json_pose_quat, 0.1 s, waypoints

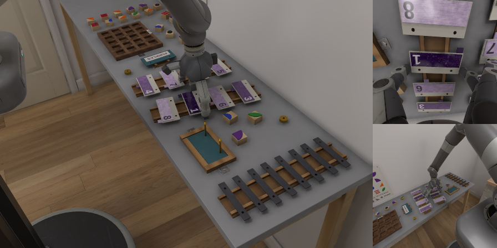R 622 15 25, 3 1 -100, 13 99 2, 117, tips 0 -70 176, 30 120 161, 0 71 178, -30 120 161. Camera 297 -844 723, 23 72 -66, 93 -36 -7
{"arm": {"position": [0.622, 0.015, 0.025], "rotation": [0.017, 0.064, 0.998, 0.007], "gripper": 0.117, "thumb": [0.000, -0.070, 0.176], "index": [0.030, 0.120, 0.161], "middle": [0.000, 0.071, 0.178], "ring": [-0.030, 0.120, 0.161]}}

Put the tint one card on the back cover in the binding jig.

{"arm": {"position": [0.621, 0.016, 0.026], "rotation": [0.017, 0.063, 0.998, 0.004], "gripper": 0.099, "thumb": [0.000, -0.056, 0.178], "index": [0.030, 0.116, 0.165], "middle": [0.000, 0.041, 0.179], "ring": [-0.030, 0.116, 0.164]}}
